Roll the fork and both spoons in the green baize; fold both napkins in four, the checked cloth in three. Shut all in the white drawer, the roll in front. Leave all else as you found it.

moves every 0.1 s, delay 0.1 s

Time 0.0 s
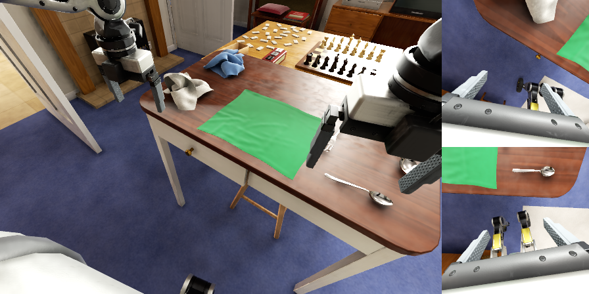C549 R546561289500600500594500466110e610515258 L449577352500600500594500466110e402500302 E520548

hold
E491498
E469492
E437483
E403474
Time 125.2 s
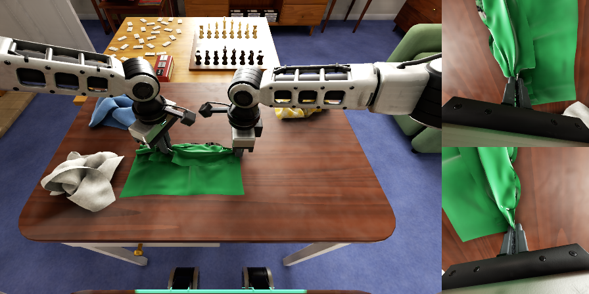C554 R511616327500600500500500600003e577545303 L462613327500600500454500411004e404528297 E500554

L500502500500500500514
hold
L500501500
hold
hold
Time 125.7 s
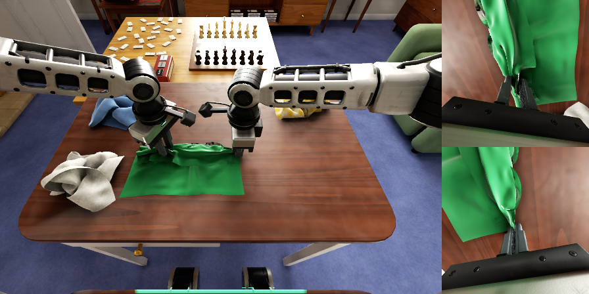C554 R511616327500600500500500600003e577545303 L462613327500600500454500411018e404528297 E500554

hold
hold
hold
L499498500500498500500
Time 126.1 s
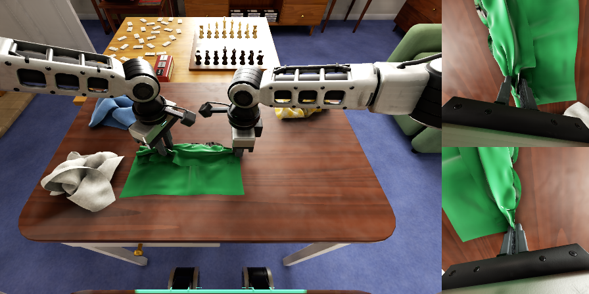C554 R511616327500600500500500600003e577545303 L462613327500600500454500411018e404528297 E500554

L499496500500496500500
L499493500500493500500
L499490501500491500500
L498488501500490500500
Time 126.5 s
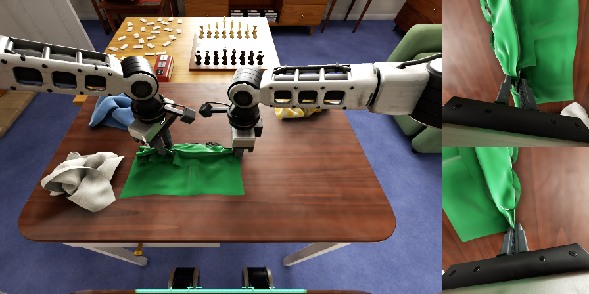C555 R511616327500600500500500600003e577545303 L462611327500600500461500408018e403527296 E500554

L498488500500490500500
L499491499499492500500
L500495500499494500500
L500498501
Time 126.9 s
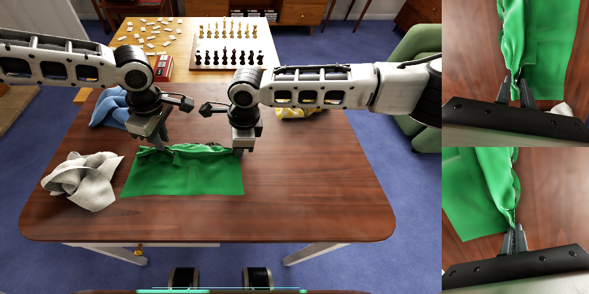C554 R511616327500600500500500600003e577545303 L461606327500600500472500404018e402525296 E500554

hold
hold
hold
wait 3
R500500500500500500527
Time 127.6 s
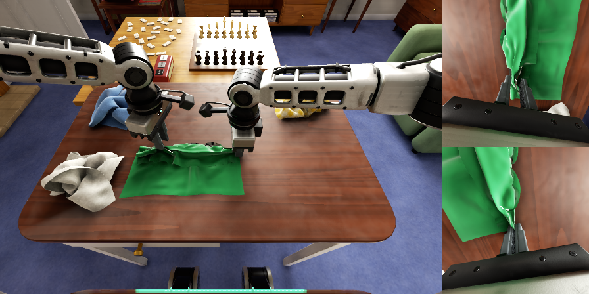C554 R511616327500600500500500600003e577545303 L461606328500600499475499403018e402525296 E500554

hold
hold
hold
hold
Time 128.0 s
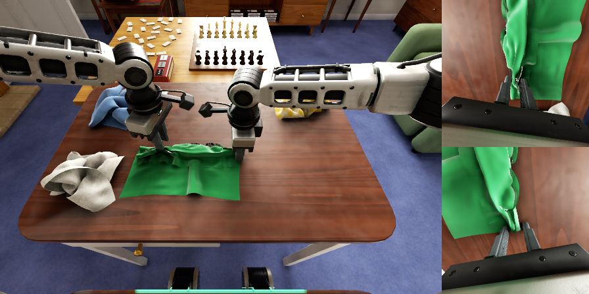C555 R511616327500600500500500600030e577545303 L461606327500600499475499403018e402525296 E500554

hold
hold
R500500500500500500510 L500500500500500500496
L499500500500498500500
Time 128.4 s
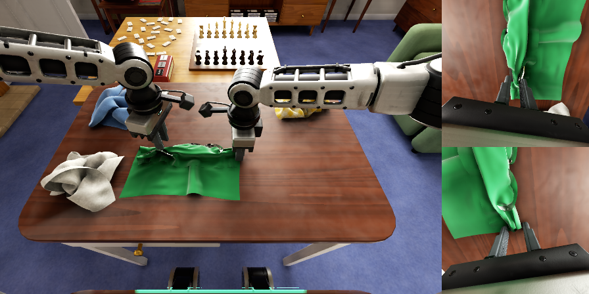C555 R511616327500600500500500600035e577545303 L461606327500600499475499403015e402525296 E500554

R500498500 L498500500500495500500
R500496500 L496500499500491500500
R500495500 L495501499500487500500
R499495499 L494501499500485500500
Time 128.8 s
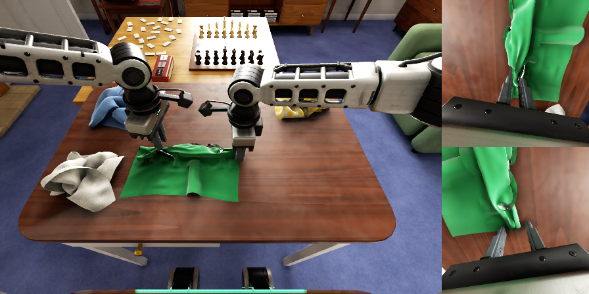C554 R511614327500600500500500600040e578544303 L460606327500600499487499401014e401525295 E500554

R499494499 L494501499500484500500e496497497
R499494499 L493501498500483500500
R500494500 L493501499500483500500
R500494500 L493501499500483500500
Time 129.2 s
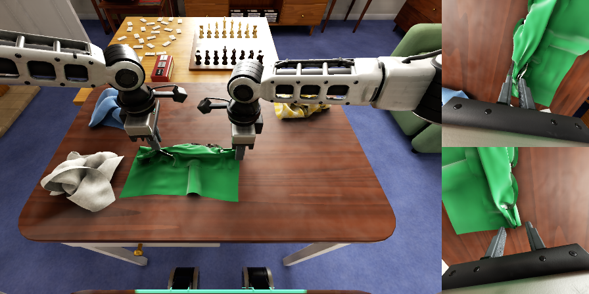C555 R511612326500600500500500600040e578543303 L457606327501600500509500400014e399524294 E500554

R499494500 L494501499500483500500
R498495499 L494502498500486500500
R495496499 L495502499500489500500
R493498499 L496503500500493500500
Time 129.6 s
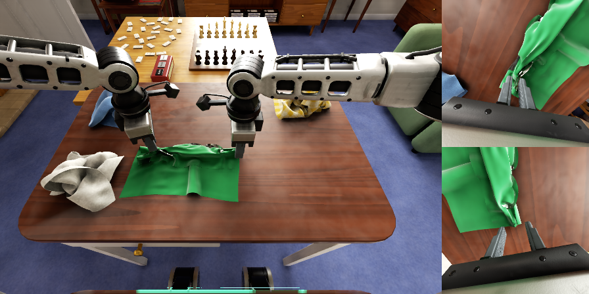C555 R510610326500600500500500600040e578542304 L455607326501600500531500405014e397525292 E500554

R491500499 L497503500500496500500
R492503499 L498504500
R495506499 L499504500
R497508500 L500505500
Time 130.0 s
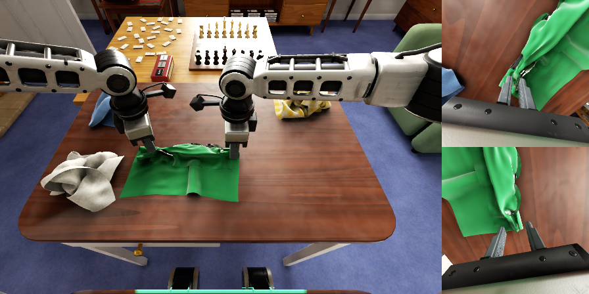C555 R507611326500600500500500600040e574543304 L453609326501600500537500407014e396526291 E500554

R499510500 L500505500
R500510500 L500505500
R501509500 L500506499
R500507500
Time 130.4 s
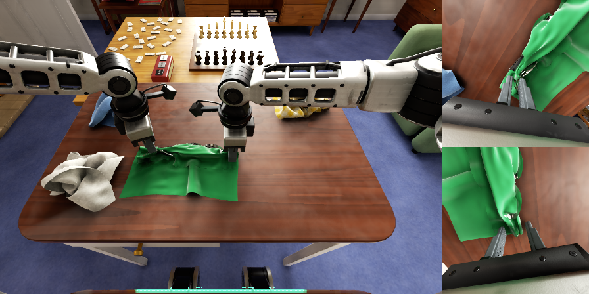C554 R506614326500600500500500600040e574545304 L453609327501600500537500407014e396527292 E500554

R500504500 L500507498
R500502501
hold
hold
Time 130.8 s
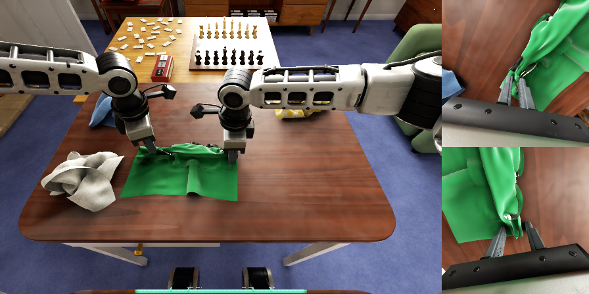C554 R507616326500600500500500600040e573546304 L453609327501600501537500407014e396527292 E500554

hold
R500500500500500500460 L500507497499500501486
hold
L499505498
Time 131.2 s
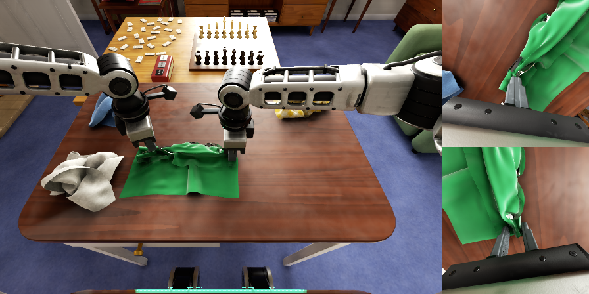C554 R506616326500600500500500600003e573546304 L454610327501600501537500407000e397527292 E500554

hold
hold
hold
hold
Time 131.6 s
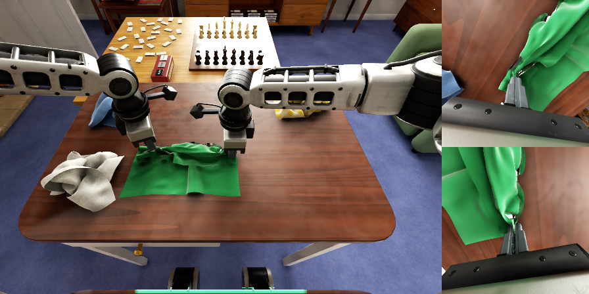C554 R506616326500600500500500600003e574546304 L454610327501600501537500407000e397527292 E500554

hold
hold
L499504499499500500520
L499502499
L500500498
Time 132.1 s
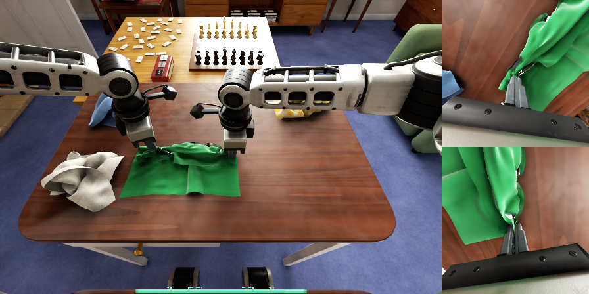C554 R507616326500600500500500600003e574546304 L454610327501600501537500407009e396527292 E500554

L501496498e502494501
Re500498501 L501493499
L501492501
L501494500
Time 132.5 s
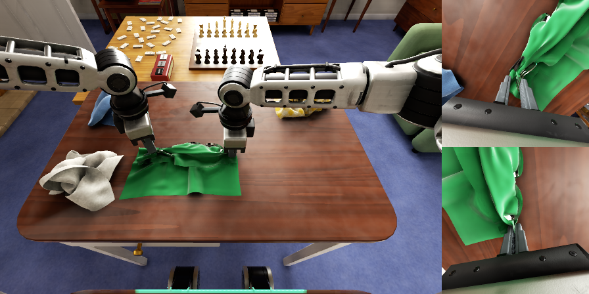C555 R507615326500600500500500600003e574544304 L454607326501600500537500407020e397524292 E500554

L501497500
hold
L500499500
hold
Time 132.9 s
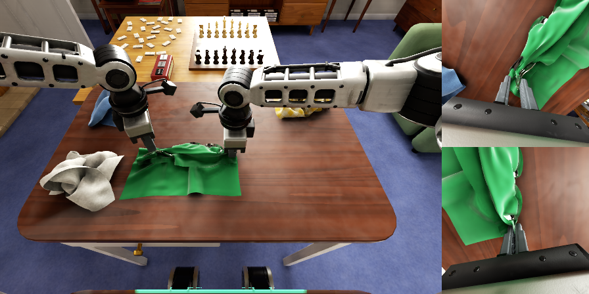C555 R507615326500600500500500600003e574544304 L454606326501600500537499407020e397523292 E500554

hold
hold
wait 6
L499501499500499500500
L499501497500497500500
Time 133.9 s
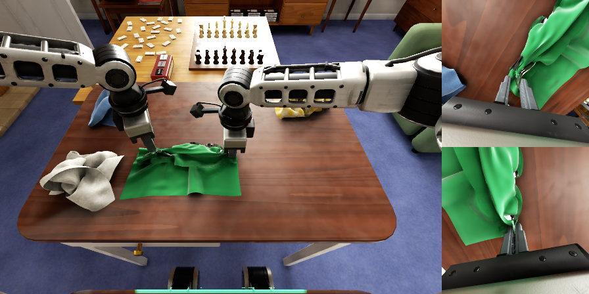C555 R507615326500600500500500600003e574544304 L454606326501600500537500407020e397523291 E500554

L498503495500495500500
L498504494500494500500
L498506494500495500500
L498507496500496500500
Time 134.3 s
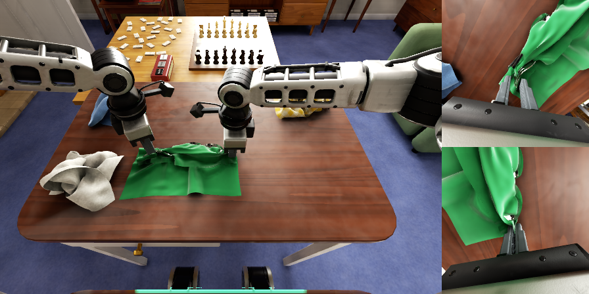C554 R507615326500600500500500600003e574544304 L453607324501600500543500410020e396524291 E500554

L499507498
L500507500
L500506500
hold
